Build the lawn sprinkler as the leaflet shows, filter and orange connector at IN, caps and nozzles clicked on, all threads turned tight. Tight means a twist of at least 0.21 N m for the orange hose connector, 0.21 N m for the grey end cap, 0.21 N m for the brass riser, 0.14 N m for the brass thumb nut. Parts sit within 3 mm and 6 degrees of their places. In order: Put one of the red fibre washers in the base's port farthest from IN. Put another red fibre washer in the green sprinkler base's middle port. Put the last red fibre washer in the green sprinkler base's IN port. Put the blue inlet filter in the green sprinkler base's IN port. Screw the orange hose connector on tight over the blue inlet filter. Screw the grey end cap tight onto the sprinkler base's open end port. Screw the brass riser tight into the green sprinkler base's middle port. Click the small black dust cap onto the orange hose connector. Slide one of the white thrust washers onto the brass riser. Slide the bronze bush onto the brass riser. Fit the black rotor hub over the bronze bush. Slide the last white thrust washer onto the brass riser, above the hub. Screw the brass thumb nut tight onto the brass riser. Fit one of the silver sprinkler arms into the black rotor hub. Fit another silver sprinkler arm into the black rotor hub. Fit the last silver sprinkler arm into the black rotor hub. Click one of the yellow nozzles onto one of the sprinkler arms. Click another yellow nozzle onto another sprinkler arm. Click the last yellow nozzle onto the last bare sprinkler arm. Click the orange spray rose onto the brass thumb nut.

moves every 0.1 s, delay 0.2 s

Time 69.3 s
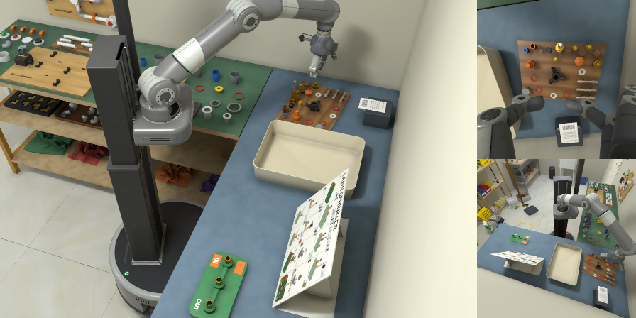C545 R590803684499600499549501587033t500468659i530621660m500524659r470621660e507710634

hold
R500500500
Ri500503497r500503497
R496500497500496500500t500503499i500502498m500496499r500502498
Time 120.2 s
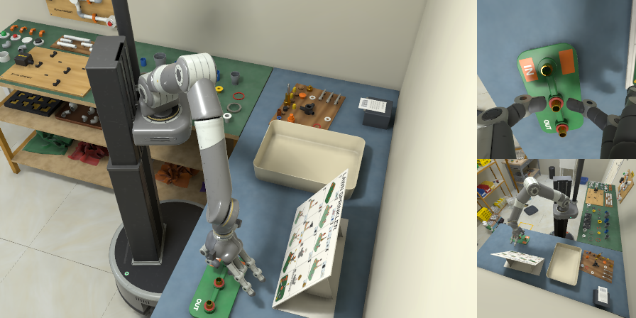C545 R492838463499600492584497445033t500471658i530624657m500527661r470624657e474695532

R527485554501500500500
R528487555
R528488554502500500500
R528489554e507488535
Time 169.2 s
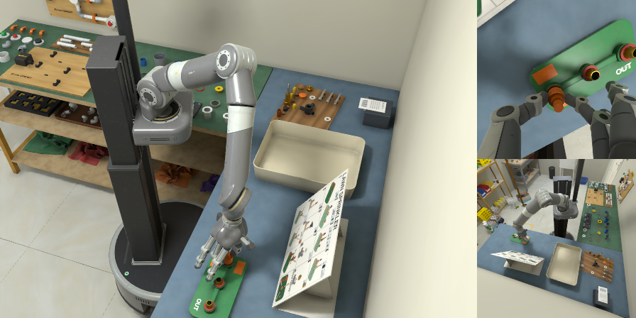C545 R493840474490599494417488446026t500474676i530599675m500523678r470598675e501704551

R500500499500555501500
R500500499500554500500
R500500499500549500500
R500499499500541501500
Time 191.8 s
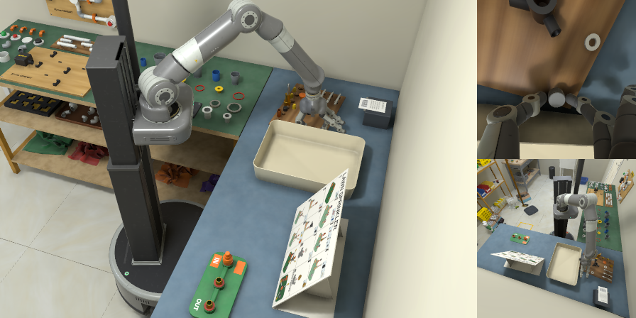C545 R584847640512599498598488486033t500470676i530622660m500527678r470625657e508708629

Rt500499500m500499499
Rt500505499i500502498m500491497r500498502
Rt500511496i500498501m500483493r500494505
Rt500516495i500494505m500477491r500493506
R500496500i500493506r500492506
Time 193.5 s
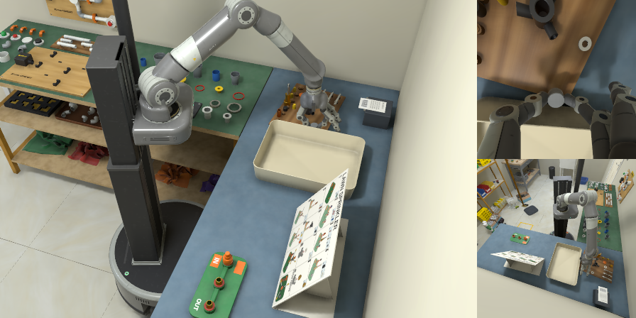C545 R584840639512599498598488486026t500473676i530602673m500522678r470598675e505703629

hold
hold
R500489499i500498501r500498501
R499475499
R499459498
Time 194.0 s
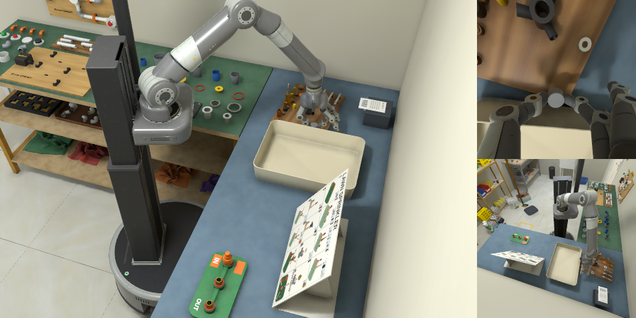C545 R584840640512599498598488486026t500473676i530601674m500522678r470597676e506703629

R497449494
R489453478
R480464460
R476475449
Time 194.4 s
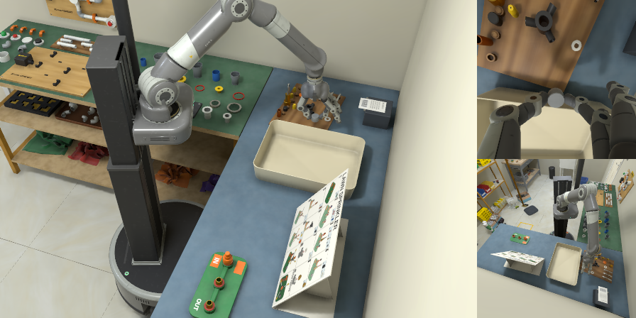C545 R584824639513599498598487486026t500473676i530600675m500522678r470595676e499694626

R474483445
R472489445
R472491444
R472493444
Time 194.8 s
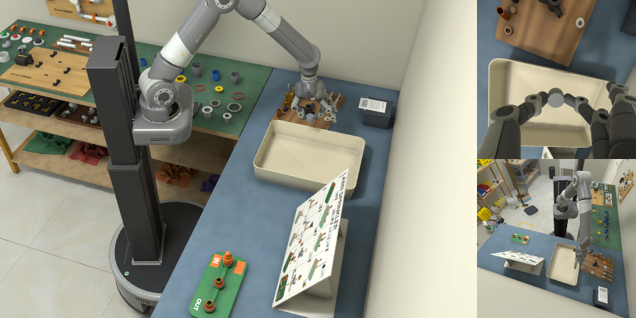C545 R573812618513599499598487486026t500473676i530600675m500523678r470595677e488681615

R473495444
R473496444
R473497444
R472498444500499501500
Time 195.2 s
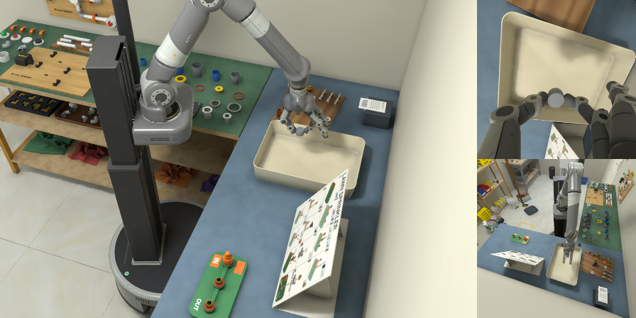C545 R561809594513599499598487486026t500473676i530599675m500522678r470595677e480673603

R472499444500497501500
R473499444499492501500
R473500444498486501500
R472501445499483502500
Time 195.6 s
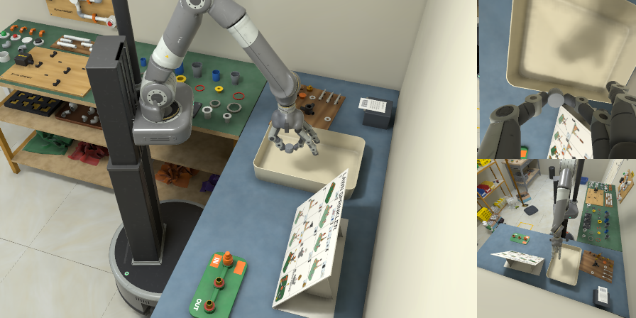C545 R548808569512599499599488488026t500473676i530599675m500522678r470595677e473669592

R473501444499483502500
R473502443499483501500
R473503445499483501500e499505478
R473503444499483502500
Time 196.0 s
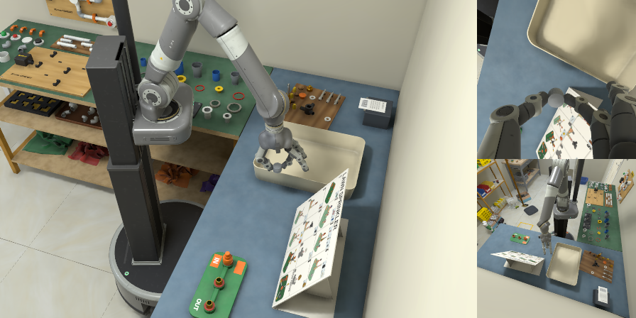C545 R536808544511599501599489512026t500474676i530599675m500523678r470595677e470669581

R473504445499482502500
R473504444499482501500
R472505444499483501500
R472506444499483501500
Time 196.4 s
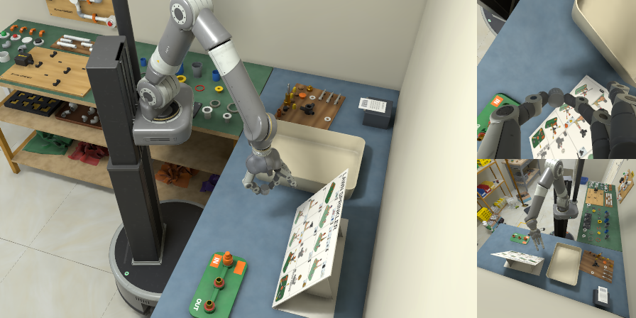C545 R523809520508600503592491538026t500474676i530599675m500523678r470595677e469671570

R473506444499482500500
R473507444499482500500
R473508445499483501500
R473509445500483501500
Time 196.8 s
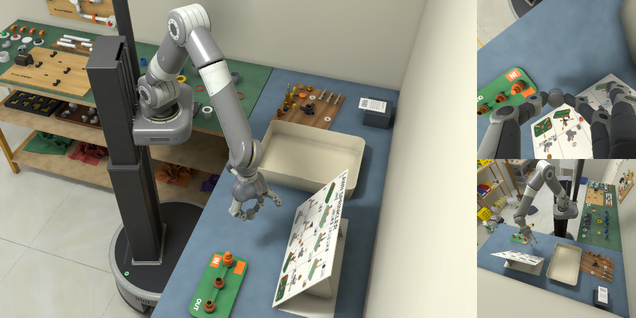C545 R511812495507600504579492561026t500474676i530599675m500523678r470595677e468676555

R473510445500483500500
R473512445500483500500
R473513446499483500500
R474516446499483500500
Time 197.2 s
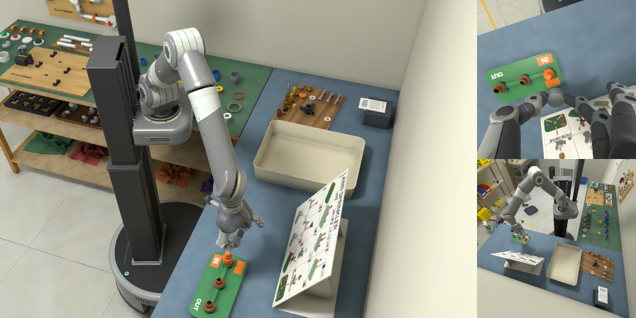C545 R498816471505600506560492580026t500474676i530599675m500523678r470595677e465686538

R474519447500482500500
R476524451500483500500e479541461
R479528457500484499500e471542463
R486524472499489499500e475533473
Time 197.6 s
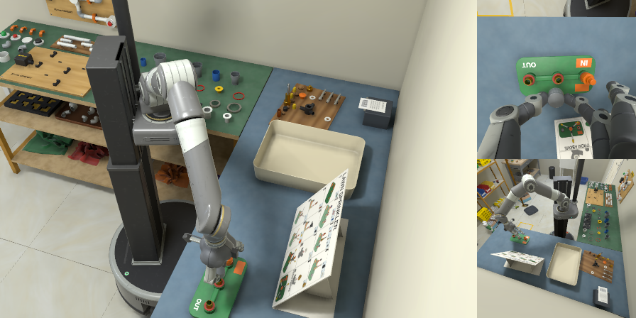C545 R486823447502600508536492593026t500474676i530599675m500523678r470595677e460701521

R494518487499494499500e484519486
R500509497499497500500e493507495
hold
R500500501499500500500
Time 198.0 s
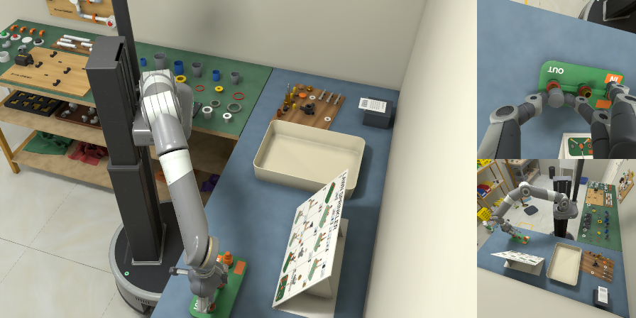C545 R479833434502600509519490598026t500474676i530599675m500523678r470595677e449716509

R500499501
R501499500
R500503500499500500500
R500507500498500500500
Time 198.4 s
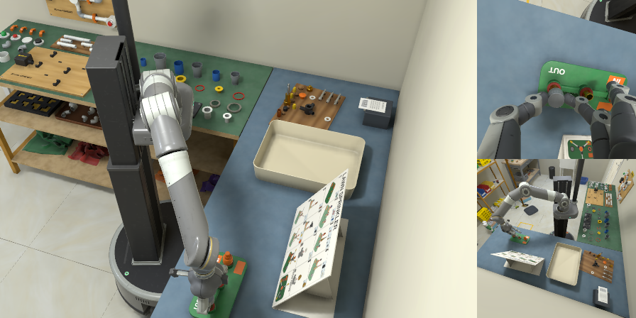C545 R479834434501600508518491598026t500474676i530599675m500523678r470595677e449715508

R500508501
R500508501
R500509500
R500509500
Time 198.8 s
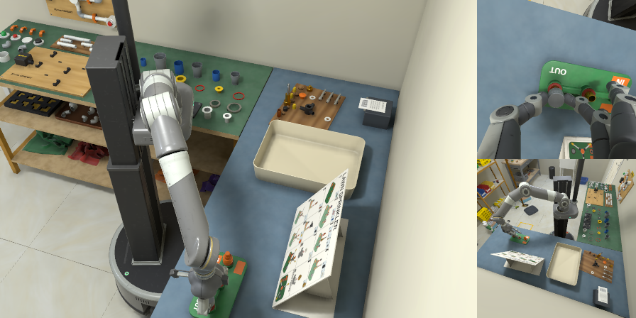C545 R479836434501600507518493598026t500474676i530599675m500523678r470595677e449716508

R500506500
hold
hold
R500502501500517500500
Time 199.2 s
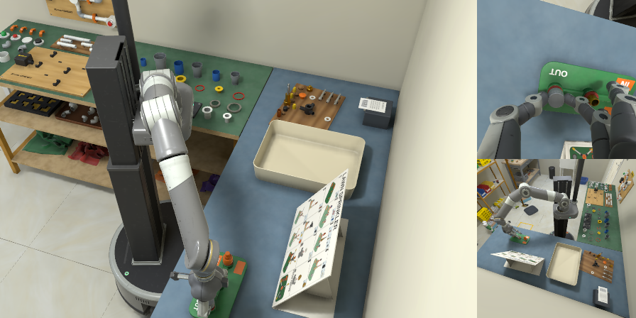C545 R479839434501600506518493598026t500474675i530599675m500523678r470595677e449717507

R500502501500536500500
R501502501500547500500
R501502501500551500500
R501502501500553499500
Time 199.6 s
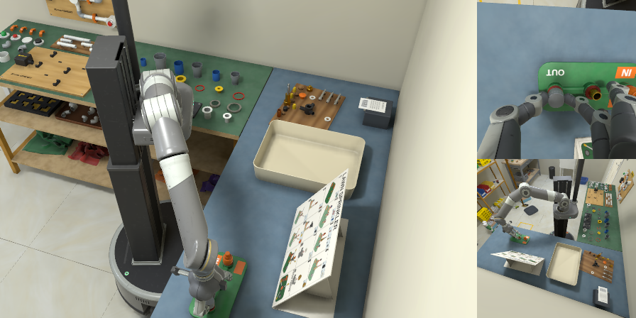C545 R479839434503600506543494590026t500474675i530599675m500523678r470595677e450716508

R501502501500554499500
R501502500500554500500
R501502500500553500500
R501502500500554500500
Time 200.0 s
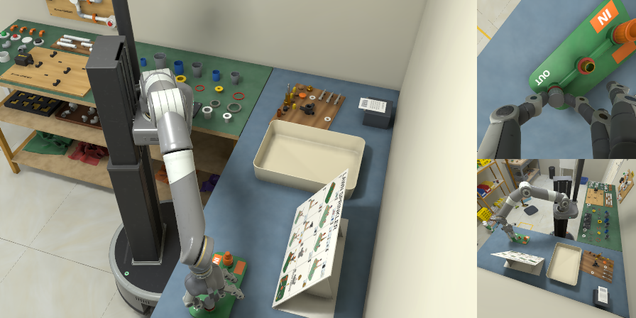C545 R479839434507600501594493532026t500474675i530599675m500523678r470595677e455713511

R500502500500556500500
R500502500500556500500
R500502500500556500500
R500502500500556500500
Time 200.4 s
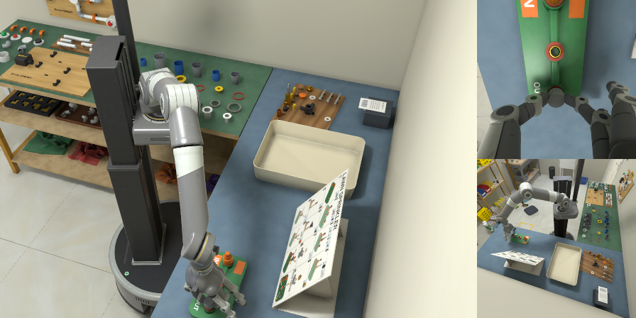C545 R479840434506600496587493452026t500474675i530599675m500523678r470595677e464711515

R500502500500556500500e531511511
R500502500500556500500t500515494i500499500m500478492
R500502500500556500500
R500502500500557500500
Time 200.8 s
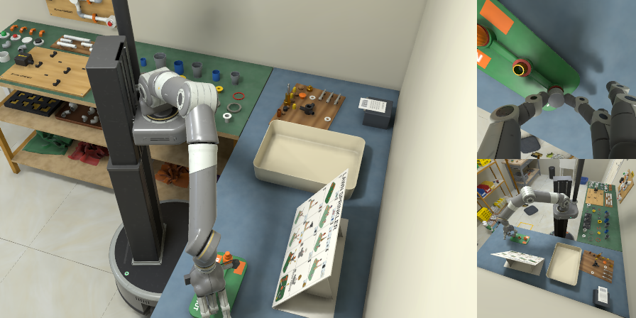C545 R480840434501600493522493403026t500474675i530599675m500523678r470595677e476714519

R499502500500556500500i500497501
R499502500500556500500
R499502500500556500500
R499502500500557500500
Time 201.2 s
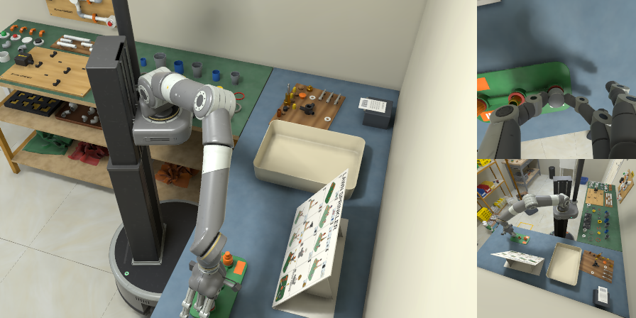C545 R480840434496600495441493420025t500474675i530598675m500523678r470595677e487721523

R499502500500557500500
R499502501501556500500
R499502501501556500500
R499502501500556500500
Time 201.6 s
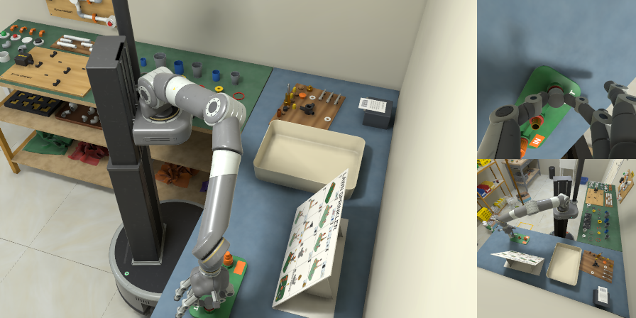C545 R479840433494600499401493492026t500474675i530596676m500523678r470595677e493730524

R500502501500556500500
R500502501500552500500e505520499
R500502501500546500500
R500501501500530500500
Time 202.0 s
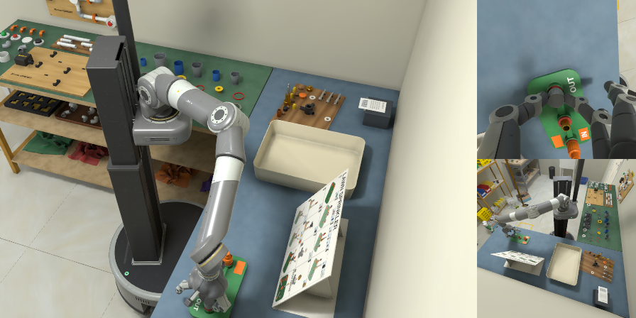C545 R479840434495600505429494570026t500474675i530596676m500523678r470595677e495739523

R500501501500512499500
hold
R500501501500501500500
hold
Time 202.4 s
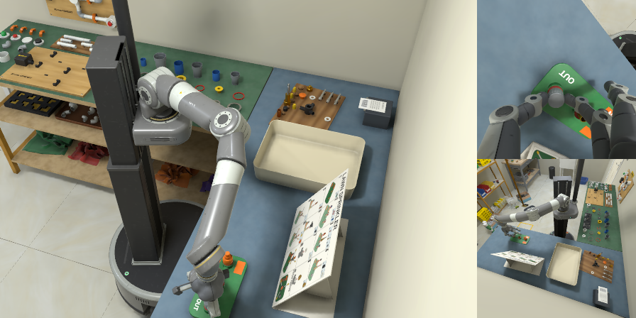C545 R479840434498600506467494594026t500474675i530596676m500523678r470595677e496743523

hold
R500501501500499500500t500514495i500499500m500480493
Rt500506498m500491497
R500501501500499500500t500499500i500501500m500501500
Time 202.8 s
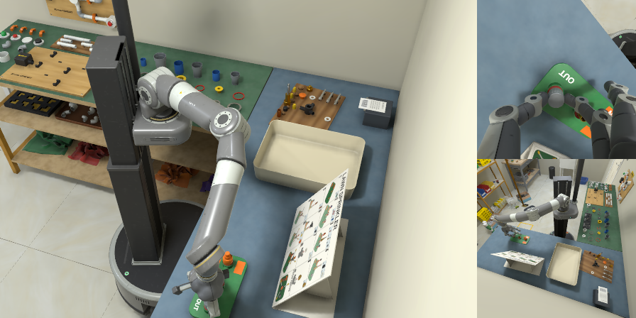C545 R479840434498600506467494594026t500474675i530596676m500523678r470595677e497743523

R501501500500496500500t500498500i500501500m500502500
R501501500501482500500t500497500m500503500
R500501501501467500500t500497500m500503500
R500500500500455500500
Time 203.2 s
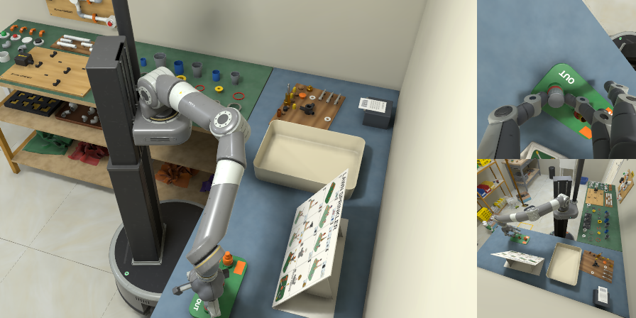C545 R479840434498600506464494593029t500472675i530596676m500525678r470595677e496743523

R501499500500448500500
R501499501500446501500i500507497m500502500r500507497
R500499501500445501500i500517490m500502500r500517491e499483504
R500499501500445501500i500517490r500521487
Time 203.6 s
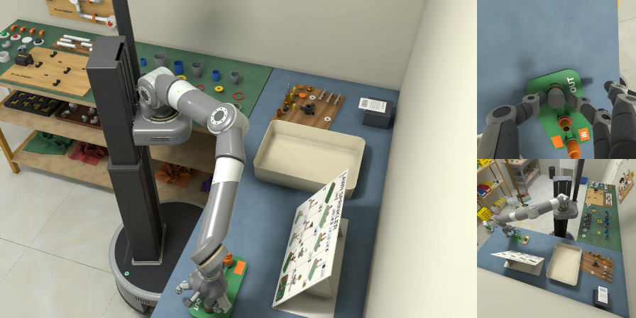C545 R479840434494600504415493553035t500469675i530596676m500527678r470595677e495737523

R500500501500445500500t500499501i500516489r500519487
R500500500500445500500i500514489r500514489
R500499500499445501500i500511491r500509492
R500499501499445501500r500506495
